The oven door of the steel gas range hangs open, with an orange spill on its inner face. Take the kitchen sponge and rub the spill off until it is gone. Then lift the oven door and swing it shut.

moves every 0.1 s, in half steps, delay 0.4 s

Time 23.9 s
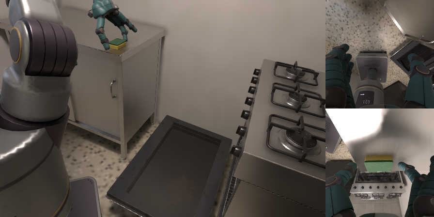C536 R441610565537591482543500590155t500400729i537663706m500584736r463660711e381496477 L361630521500600500594500533202t500620732i537383734m500383734r463383734e341471437

R471496386511546506500t500495500m500513497r500504496e483444440
R471502386510546507500t500494499m500513496r500504496e480454440
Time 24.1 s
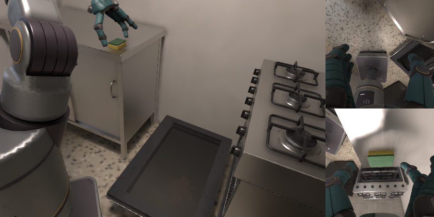C536 R440603562535592483548499588168t500395728i537663706m500592735r463659711e381491474 L361630521500600500594500533202t500620732i537383734m500383734r463383734e341471437

R471502386510548507500t500494499m500513496r500504496e481456438
R472500384510548507500t500494498m500513495r500504496e482458437
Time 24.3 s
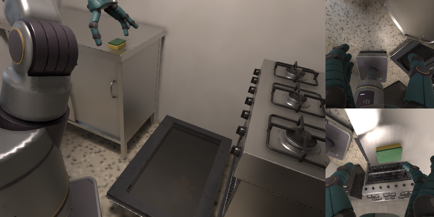C536 R437600552530594482561496579180t500391728i537664706m500600734r463658712e381483468 L361630521500600500594500533202t500620732i537383734m500383734r463383734e341471437

R471500386510546507500t500494498m500513495r500504496e482460434
R471504386510546507500t500494498m500512495r500505496e482464434
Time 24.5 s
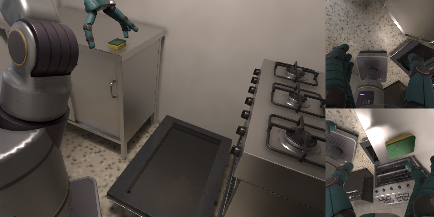C536 R434601540525595482573493568191t500389728i537664706m500608732r463657713e379475460 L361630521500600500594500533202t500620732i537383734m500383734r463383734e341471437

R471514391510546507500t500494498m500512494r500505496e483472440
R474548411507544508500t500494498m500512494e507478468
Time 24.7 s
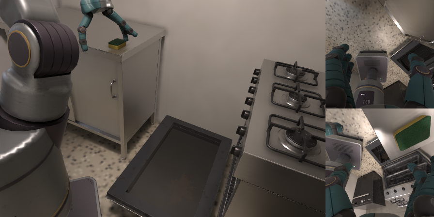C536 R432601529520597483584492553201t500385727i537664706m500616730r463655714e377470452 L361630521500600499594500533202t500620732i537383734m500383734r463383734e341471437

R476588435505540506500t500494498m500509495r500504496e520494507
R482618467504532505500t500495498m500506497r500504496e513522552
